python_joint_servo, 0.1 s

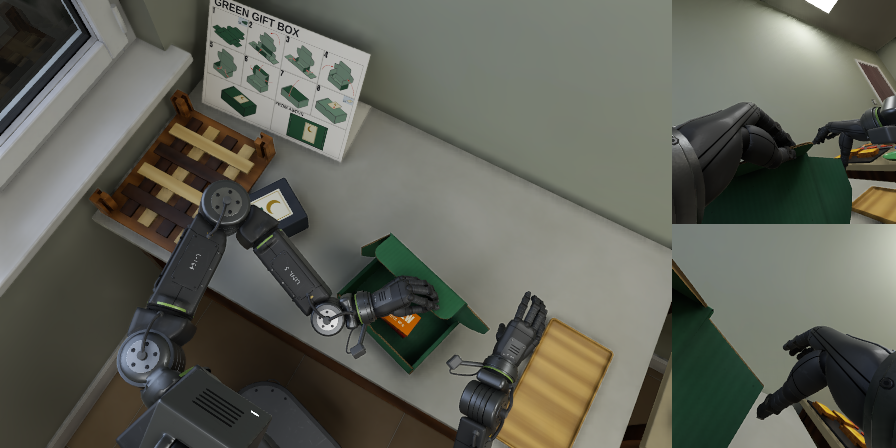R joints 28 33 -19 112 15 -40 35, 633 -187 197, 73 27 -63, 65 3 76, 80, tips 12 -7 104, 18 86 105, 4 86 106, -11 86 102, -23 82 89. L joints 90 31 -108 124 -30 -65 133, 514 -63 238, 63 -66 -40, -52 2 -85, 0, tips 12 -32 104, 18 -40 105, 4 -44 105, -10 -46 103, -23 -46 92. Torso joints 610. Base. Camera 190 -124 1316, 27 27 -93, 71 -70 0
right.servo_j([0.487, 0.579, -0.330, 1.960, 0.257, -0.697, 0.612])
right.gripper.move(0.080)
right.move_thumb(0.012, -0.007, 0.104)
right.move_index(0.018, 0.086, 0.105)
right.move_middle(0.004, 0.086, 0.106)
right.move_ring(-0.011, 0.086, 0.102)
right.move_little(-0.023, 0.082, 0.089)
left.servo_j([1.578, 0.547, -1.888, 2.159, -0.530, -1.138, 2.315])
left.gripper.move(0.000)
left.move_thumb(0.012, -0.032, 0.104)
left.move_index(0.018, -0.040, 0.105)
left.move_middle(0.004, -0.044, 0.105)
left.move_ring(-0.010, -0.046, 0.103)
left.move_little(-0.023, -0.046, 0.092)
torso.move(0.610)
base.move(0.000, 0.000, 0.000)

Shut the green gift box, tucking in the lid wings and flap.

right.servo_j([0.483, 0.569, -0.331, 1.972, 0.244, -0.709, 0.615])
right.move_index(0.018, 0.085, 0.105)
right.move_middle(0.004, 0.085, 0.105)
right.move_little(-0.024, 0.085, 0.087)
left.servo_j([1.575, 0.546, -1.888, 2.159, -0.527, -1.136, 2.320])
left.move_thumb(0.018, -0.066, 0.085)
left.move_index(0.015, -0.021, 0.094)
left.move_middle(0.004, -0.035, 0.101)
left.move_ring(-0.010, -0.044, 0.102)
left.move_little(-0.022, -0.043, 0.092)
